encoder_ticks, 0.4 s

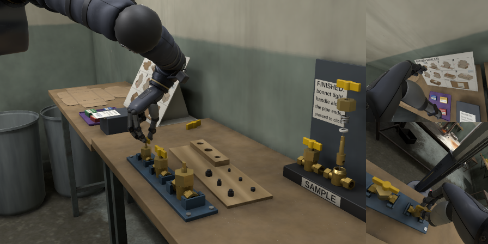R joints -28 70 0 111 90 -92 -127, 223 -406 87, 2 -3 -100, -80 60 -3, 5, tips 15 35 124, 24 55 125, 6 57 126, -10 43 56, -22 42 51. L joints 93 0 -73 79 53 -98 71, 580 -94 427, 0 0 -100, -100 0 0, 96, tips 15 12 123, 21 -106 124, 4 -106 125, -13 -107 122, -28 -104 102. Torso joints 853. Base. Camera -624 -1000 448, 83 47 -30, 48 -88 -3
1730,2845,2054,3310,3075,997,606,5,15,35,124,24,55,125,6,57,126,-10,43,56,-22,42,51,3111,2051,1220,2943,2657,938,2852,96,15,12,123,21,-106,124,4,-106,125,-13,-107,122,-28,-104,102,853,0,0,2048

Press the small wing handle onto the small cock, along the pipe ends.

1743,2838,2039,3302,3068,998,602,0,16,49,120,23,48,123,6,49,122,-11,44,55,-22,42,51,3111,2051,1220,2942,2657,939,2852,96,15,12,123,21,-106,124,4,-106,125,-13,-107,122,-28,-104,102,853,0,0,2048
